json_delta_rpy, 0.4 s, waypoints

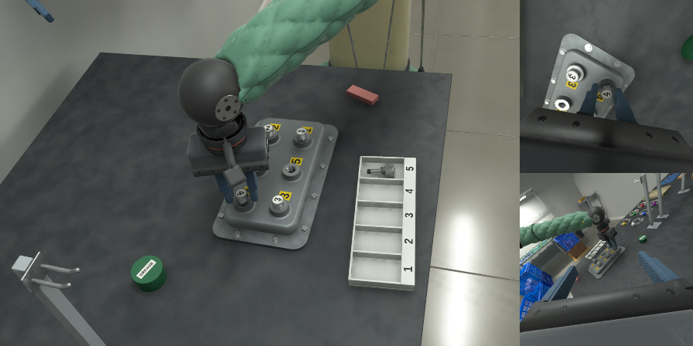R 814 -272 285, 47 84 -27, 80 -54 -27, 110. L 998 70 64, -1 0 -100, 34 -94 0, 29. Camera 1468 388 718, -58 -34 -74, -35 92 -15

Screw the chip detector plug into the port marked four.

{"right": {"position": {"x": -0.1, "y": 0.0, "z": 0.1}, "rotation": {"roll": -0.1, "pitch": -0.1, "yaw": 0.0}}, "left": {"position": {"x": -0.1, "y": -0.3, "z": -0.1}, "rotation": {"roll": 0.1, "pitch": -0.3, "yaw": 52.9}}}
